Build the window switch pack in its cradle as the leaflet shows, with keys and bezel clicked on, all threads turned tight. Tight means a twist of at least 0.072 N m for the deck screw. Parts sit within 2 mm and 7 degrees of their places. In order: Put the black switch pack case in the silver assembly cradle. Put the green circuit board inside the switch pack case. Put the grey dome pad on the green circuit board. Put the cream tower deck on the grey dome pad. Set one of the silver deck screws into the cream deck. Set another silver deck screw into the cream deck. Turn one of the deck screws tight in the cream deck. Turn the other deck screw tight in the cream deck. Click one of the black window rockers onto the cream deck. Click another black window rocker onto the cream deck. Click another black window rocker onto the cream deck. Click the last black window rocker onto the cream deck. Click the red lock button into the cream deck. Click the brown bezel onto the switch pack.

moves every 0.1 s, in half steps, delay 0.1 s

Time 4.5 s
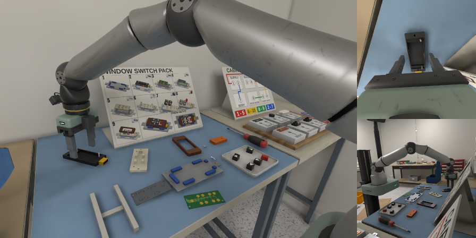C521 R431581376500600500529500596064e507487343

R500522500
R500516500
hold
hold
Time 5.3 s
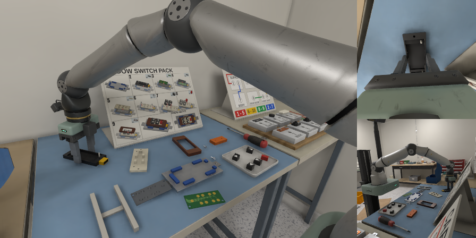C521 R431585376501600500529500596049e506489344

R498500500500500500492
hold
R500500500
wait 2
R500474500
R502450500
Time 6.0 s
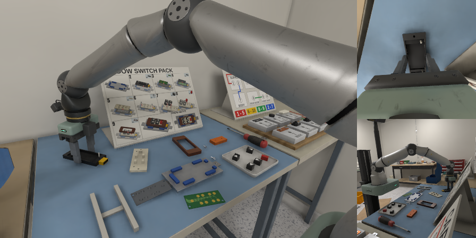C521 R431581376500600500529500596049e507488343

R511446498500498500500
R523458496500492500500
R546476493500486500500
R571490490500480500500
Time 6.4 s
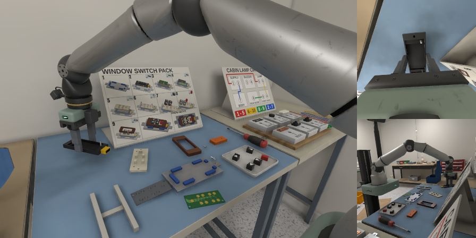C521 R439574374500600501521499598049e512478343

R594498488498474500500
R609500485498468500500
R616500482500466500500e582438508
R616498480500466498500
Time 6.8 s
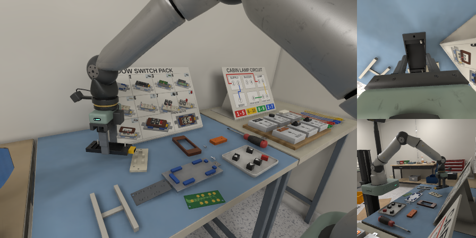C521 R459574371500600501500499600049e529463345

R618498481498466498500
R616500482498466498500
R615500484500466500500
R616500482500466500500
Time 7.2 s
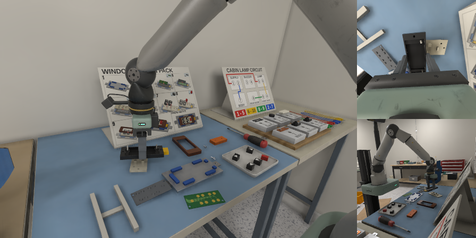C521 R485574367500600501474499597049e546452343

R618500482498466498500
R614500482498468498500
R599506485500472500500
R580512487500476500500
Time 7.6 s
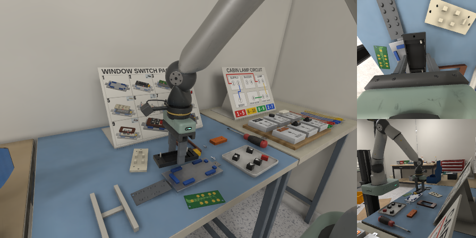C521 R509574363500600501451499587049e560445338

R555518492498484498500
R531522496500490498500
R513520498500496500500
R504512499
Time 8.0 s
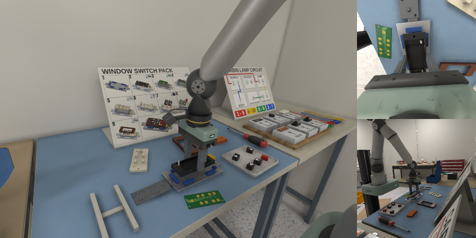C521 R517579362500600500444500583049e563445339

R500504500
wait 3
R500500500
hold
hold
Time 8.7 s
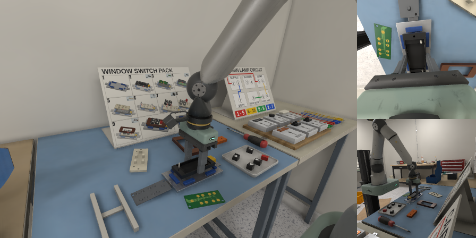C521 R517579362500600500444500583049e563446340

R500502500
R500504500500500498500
R500508500
R500510500
R500512500
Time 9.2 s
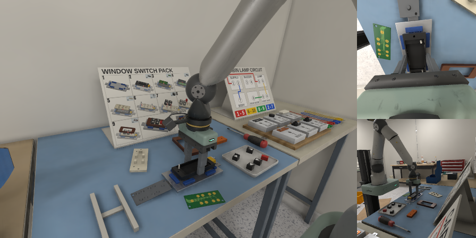C521 R517581362501600501444500583049e562447340

R500512500
R500510500
R500506500
hold
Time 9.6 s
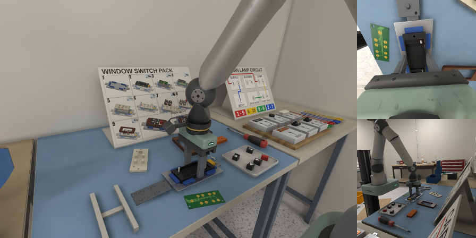C521 R517583362501600501444500583049e560448342

hold
R500502500500500500510
R500500500500500500509
hold
R500500500
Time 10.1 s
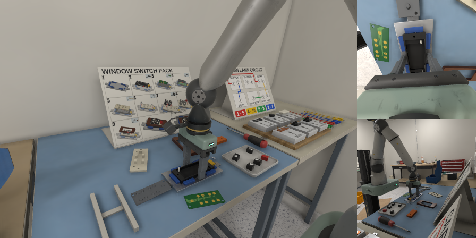C521 R517583362501600500444500583058e561448342

R500488500
R500466500
R501456494500502500500
R502466482500506500500
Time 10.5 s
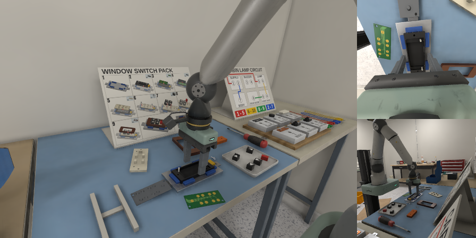C521 R517576361501600501445500584058e563444338

R500480459500514500497e502480470
R501492433500524500500
R502502417498530500500
R501510411498532502500
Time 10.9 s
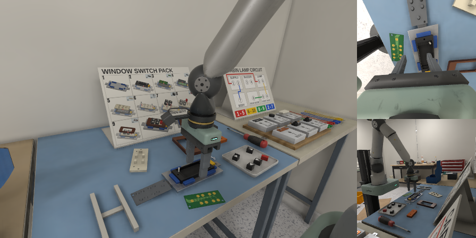C521 R518575346501600500462500592055e561439329

R503516425500528502500
R502522449500518500500
R499522475498510500500
R500518492
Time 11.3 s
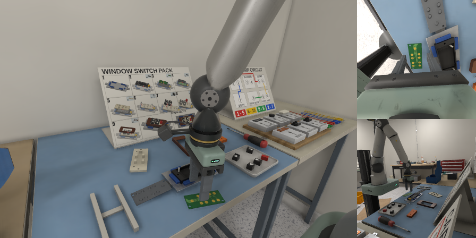C521 R518579337500600500473500596055e554438325

R500510498500500500500
hold
hold
hold
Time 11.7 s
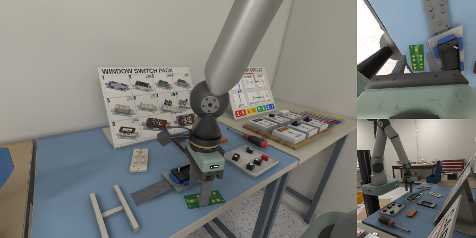C521 R518580336500600500473500596055e553439326

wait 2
R500504502500500500494
R502510502
R502518500
R502520500
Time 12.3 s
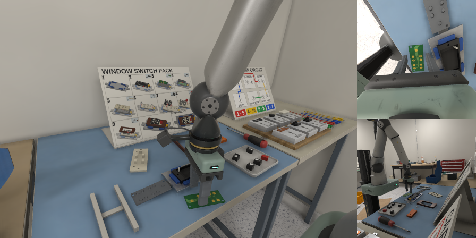C521 R518582337500600500474500596049e551440327

R500518500
R500512500
R500508500
R500506500
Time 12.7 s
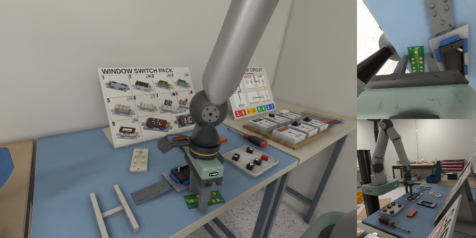C521 R518586337500600500474500596049e548442329

hold
R500502500
R500502500500500500492
hold
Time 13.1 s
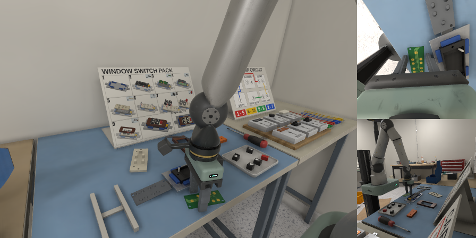C521 R518586337500600500473500596046e547442329

R500502500500500500494
hold
hold
hold
R500474500
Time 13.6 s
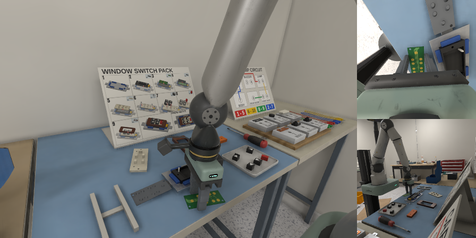C521 R518586337500600500473500596041e547442329

R500448500500502500500
R502444502500510500500
R500458508500522500500
R501478516500542500500
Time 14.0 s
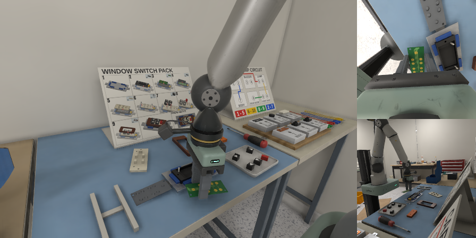C521 R518575337500600501482500598041e557436322

R502494521500562500500
R503500527500576500500
R502500531500586500500
R502500531500590500500
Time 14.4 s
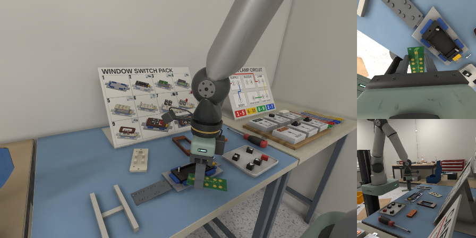C521 R519574343500600500537500593041e555436321

R504500531500592500500
R504500531500592500500
R504500531500590500500
R502500533500590500500
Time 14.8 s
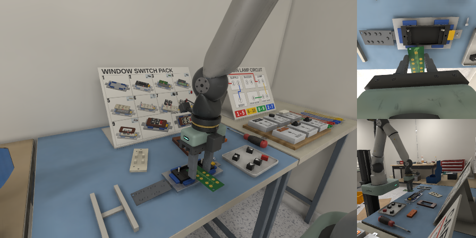C521 R520575351500600500592500540041e552437321

R504500531500592500500e489504504
R504500531502590500500e489506504
R504500531500590500500
R502500531500592500500
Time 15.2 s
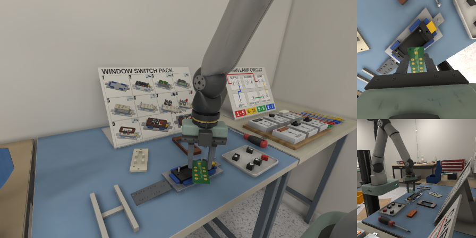C521 R520575357500600500598500479041e549438322

R502500531500590500500
R502500529500582500500
R503504525500570500500
R503508517502548500500
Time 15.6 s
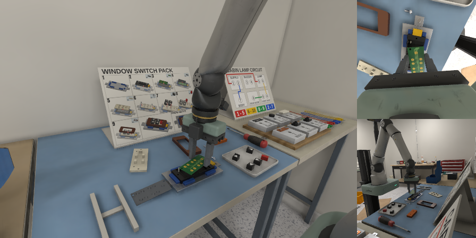C521 R521575363500600499567500426041e545439323

R500508508502530500500
R499506504500514500500
R500504502
R500502500500500500500
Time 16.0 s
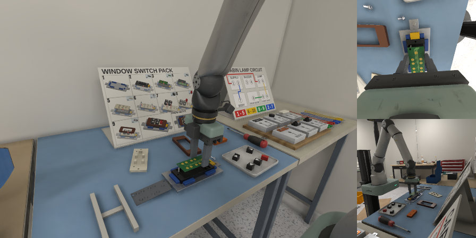C521 R521576365500600500556500417041e544440323

hold
hold
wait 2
R500504500
R502506500498500498500
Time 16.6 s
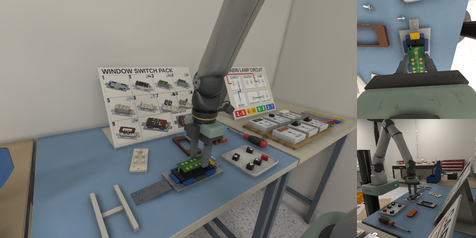C521 R521577364500600500556500417041e543440324

R502510500
R500512500500500500500
R500514500
R500514500
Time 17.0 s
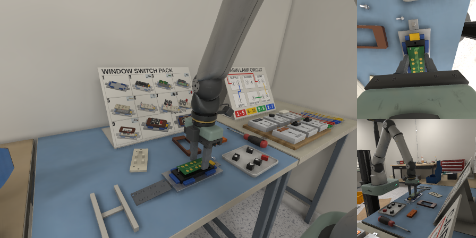C521 R521580364500600500556499417041e542442325

R500510500
R500506500
hold
hold
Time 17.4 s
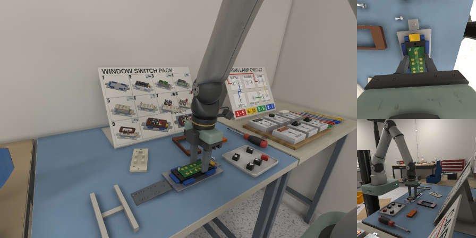C521 R521581365500600500556499417041e541443327

hold
R500500500500500500510
R500500500500500500509
hold
hold
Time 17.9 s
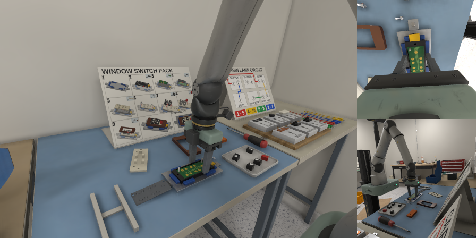C521 R521581364500600500556500417050e541443327

R500490500
R500474500
R495468495
R484474489
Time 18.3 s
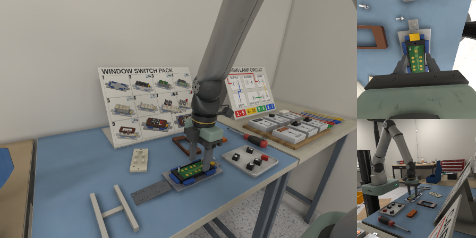C521 R521576364500600500556500417050e543440323

R466486475500500498506
R447494461501502494500
R427498447501502494500
R411500434501502494500
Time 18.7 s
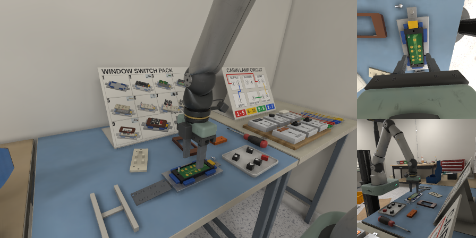C521 R512574358503600500555499417050e537440316

R410504431502502492500
R418508439502502492500e451514470
R438512455
R461516472500500498500
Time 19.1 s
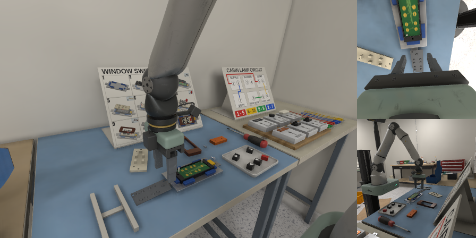C521 R492576343508600501554497416056e526442309

R479518484
R491514494
R498508500
hold
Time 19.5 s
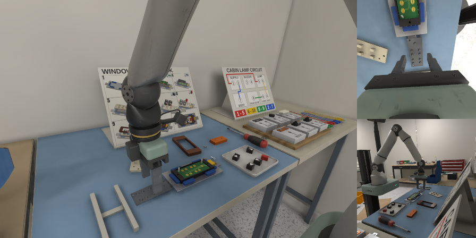C521 R489579341509600501554496416056e522445309

hold
hold
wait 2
R500506500502500500493
R500512500505500503500
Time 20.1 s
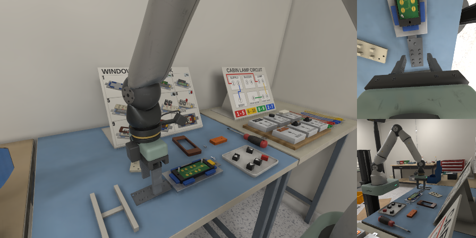C521 R489579341508600502554497416051e522445309

R502520500
R502526500502500500500
R500524500
R500516500
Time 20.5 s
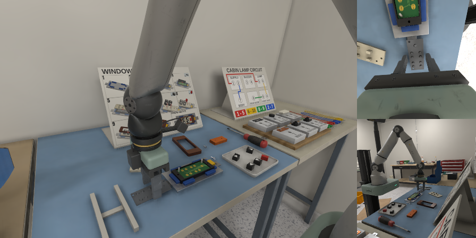C521 R489585341508600504554499416049e519447310

hold
R500502500
R500500500500500500492
R500500500
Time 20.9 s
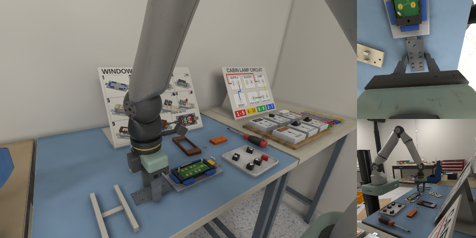C521 R489585341508600504554499416042e518448310

R500500500500500500495
hold
R500500500500500500494
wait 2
R500476500
R500452500
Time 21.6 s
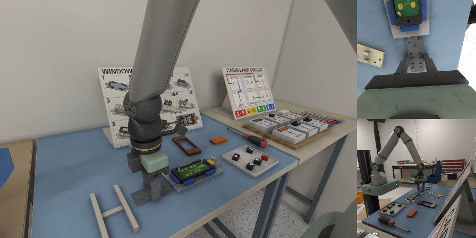C521 R489582341507600504554499416041e520446309

R507448505
R518462514
R537480528497498504500
R557492542497498505500
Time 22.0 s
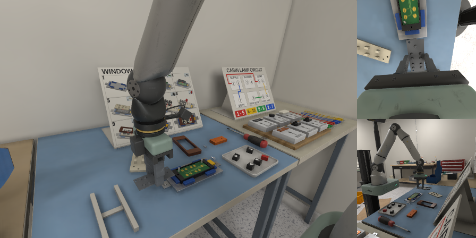C521 R494575344506600503555499416041e528441308

R575498556497500505500
R586502562497500505500
R580504559497498505500
R566504550497498505500
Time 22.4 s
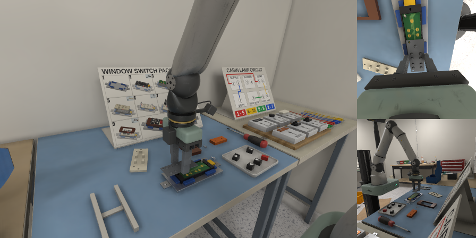C521 R511575357502600501555500417041e538440317

R542506533
R525508519
R511508508500500500500
hold
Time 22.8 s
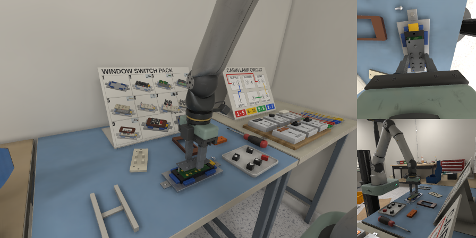C521 R518576362500600500556500417041e541440322

R500502500
hold
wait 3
R500502500
R500506500500498500500
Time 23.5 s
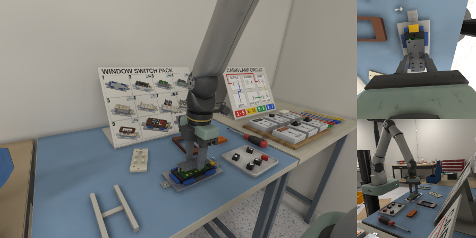C521 R517577362500600500556500417041e541440322

R500510500
R500512500
R500514500
R500512502
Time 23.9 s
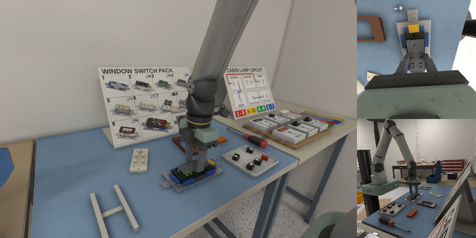C521 R517580362500600500557500418041e540442324

R500510500
R500506500
R500504500
hold
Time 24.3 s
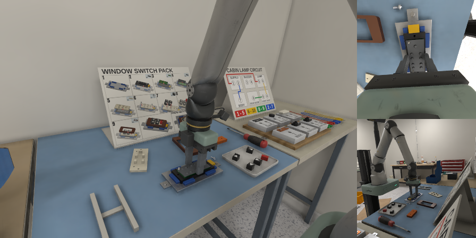C521 R517581362500600500556500417041e539443325

hold
R500500500500500500510
R500500500500500500509
hold
hold
